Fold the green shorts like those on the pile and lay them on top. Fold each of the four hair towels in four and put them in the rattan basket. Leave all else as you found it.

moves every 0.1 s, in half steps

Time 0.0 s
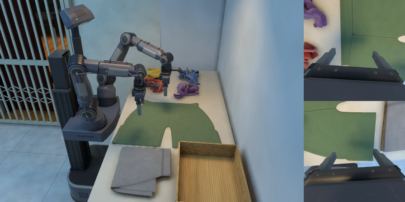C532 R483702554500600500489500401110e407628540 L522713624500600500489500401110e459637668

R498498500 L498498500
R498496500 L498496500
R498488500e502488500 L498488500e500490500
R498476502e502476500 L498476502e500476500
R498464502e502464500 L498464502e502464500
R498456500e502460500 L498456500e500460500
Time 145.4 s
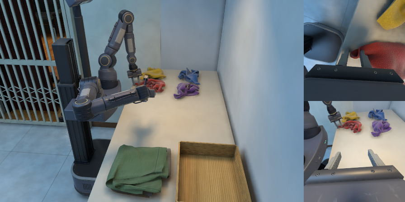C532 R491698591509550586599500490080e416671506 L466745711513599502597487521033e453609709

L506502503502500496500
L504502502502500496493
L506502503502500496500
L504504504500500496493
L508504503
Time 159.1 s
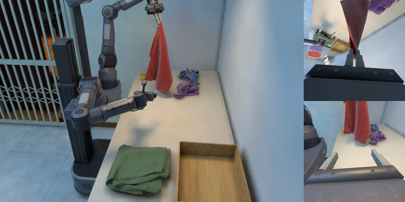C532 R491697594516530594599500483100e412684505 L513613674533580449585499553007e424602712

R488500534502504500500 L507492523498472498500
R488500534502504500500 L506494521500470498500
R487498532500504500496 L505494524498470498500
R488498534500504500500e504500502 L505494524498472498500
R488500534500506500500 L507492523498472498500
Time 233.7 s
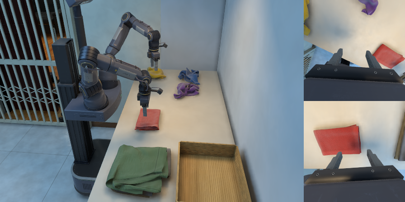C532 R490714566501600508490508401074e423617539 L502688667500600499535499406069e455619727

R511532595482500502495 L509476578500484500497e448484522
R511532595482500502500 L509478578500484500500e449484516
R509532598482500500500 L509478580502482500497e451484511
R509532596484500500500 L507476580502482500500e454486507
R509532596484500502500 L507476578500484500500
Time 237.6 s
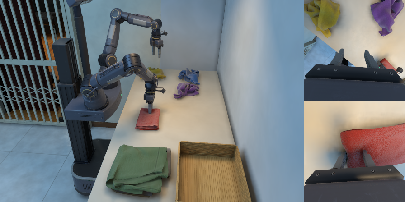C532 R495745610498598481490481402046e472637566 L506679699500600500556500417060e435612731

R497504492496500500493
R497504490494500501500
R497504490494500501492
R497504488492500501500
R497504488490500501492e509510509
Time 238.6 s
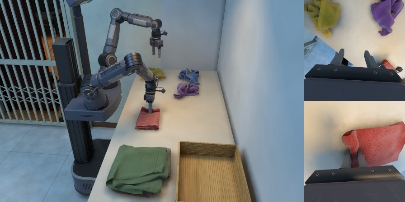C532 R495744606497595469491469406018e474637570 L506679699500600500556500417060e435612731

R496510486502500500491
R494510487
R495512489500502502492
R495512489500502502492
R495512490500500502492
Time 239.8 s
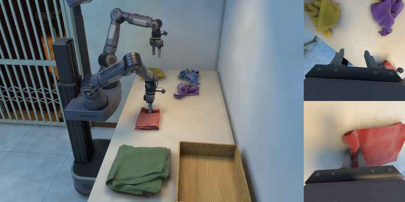C532 R494743604498596471490471405015e473637568 L506679699500600500556500417060e435612731

R494470487514500498500
R497464490514500500493
R497460492514500498493
R499456492514500498493
R498448482512494499500e457476458
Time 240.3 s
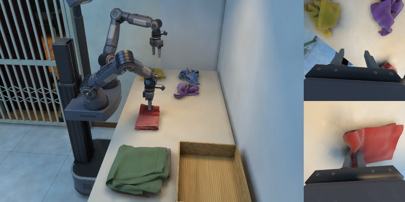C532 R494734602499599483491483402014e464630559 L506679699500600500556500417060e435612731

R499440472512488501500
R498436468510484501500
R498434466510484501500
R498436468510484501500
R500436468510484499500
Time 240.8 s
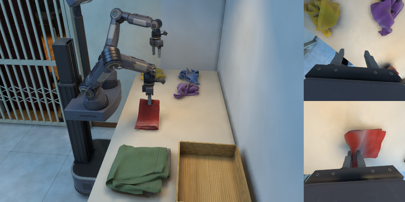C532 R494717594500600492504493400013e449622549 L506679698500600500556500417060e435612731

R503444470508476499500
R505450471506470501500
R507456475502466502500e476500481
R509456475502466502500e478500484
R509456475502466502500e478498486
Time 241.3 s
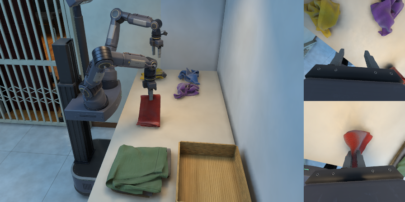C532 R496705587501600497531497405012e438619544 L506679698500600500556500417060e435612731

R507456475502466502500e481498490 L498498500
R507456475502466500494
R507456475502466500494
R507456475502466502494
R509458475502466502500
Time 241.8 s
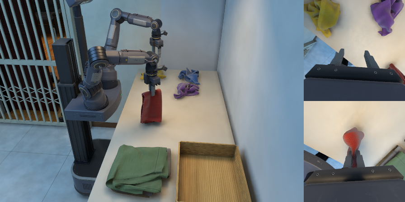C532 R499694580500600500558500418010e433618542 L506679698500600500556500417060e435612731

R517462474500464498500
R523466471497462494500
R527468471495462494500
R527470473495464494500
R527470475497464494500
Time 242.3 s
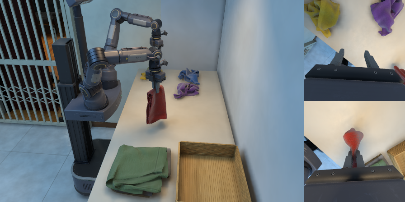C532 R505685573504600498581496441010e433619540 L506679698500600500556500417060e435612731

R527468473497462494500e507512487
R527468473497462492500e509514487
R527470473495464492500
R527470473495464492500
R527468475495462494500
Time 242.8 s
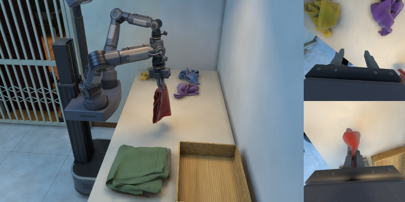C532 R513677566510599498595489470010e434622538 L506679698500600500556500417060e435612731

R529468473497462494500
R525472475497466494500
R516482484498478496500
R504492496498490498500
R498498500
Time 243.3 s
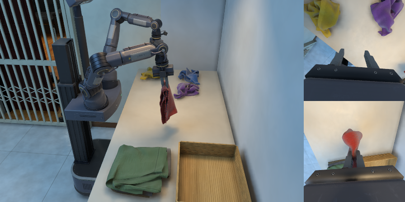C532 R518673562513599498599486489010e436624537 L506679698500600500556500417060e435612731

hold
hold
hold
hold
hold
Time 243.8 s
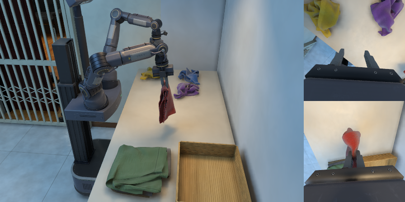C532 R518673562513599498598486489010e436624537 L506679698500600500556500417060e435612731

R498498500500498498500
hold
R498498500500498500500
hold
hold
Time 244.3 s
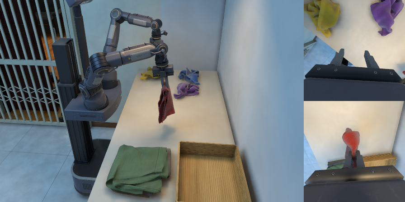C532 R518673562514599499599486490010e436624537 L506679698500600500556500417060e435612731

B500498500
B500492500
B500482500
B500471500
B500462500
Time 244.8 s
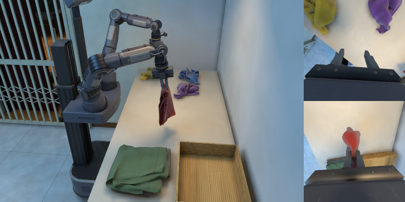C532 R517673554514599498599486490010e436624530 L505679690500600500557500418060e435612725

B500454500
B500446500
B500440500
B500435500
B500431501
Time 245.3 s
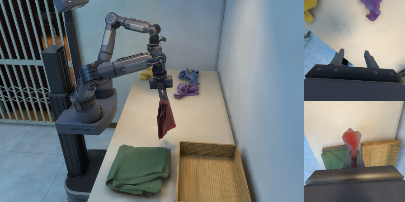C532 R514673524514599498599486490010e433624502 L502679661500600500556500417060e432612697

B500428501
B500429500
B500429500
B500429500
B500433500
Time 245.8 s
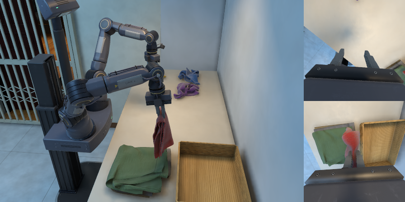C532 R510673487514599499599486490010e429624465 L498679623500600500557500418060e428612659

B500439500
B500442500
B500450500
B500459500
B500467501
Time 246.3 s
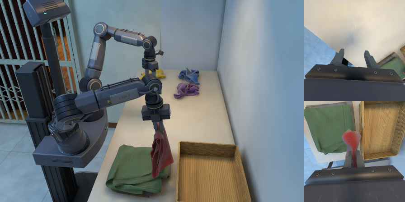C532 R507673461514599499599486490010e426624437 L496679597500600500557500418060e425612632

B500476501
B500486500
hold
hold
R496498502
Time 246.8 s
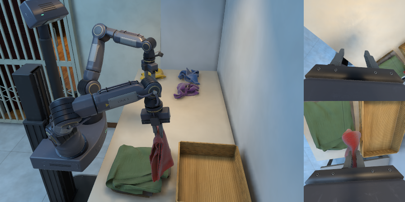C532 R507673456514599499599486490010e426624430 L495679593500600500557500418060e424612625

hold
hold
hold
hold
hold
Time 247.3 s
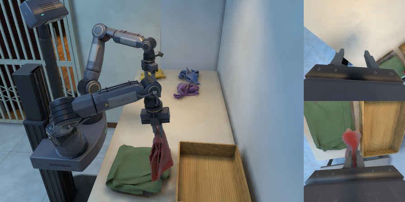C532 R507673456514599499599486490010e425624430 L495679592500600500557500418060e424612625

hold
hold
hold
hold
hold
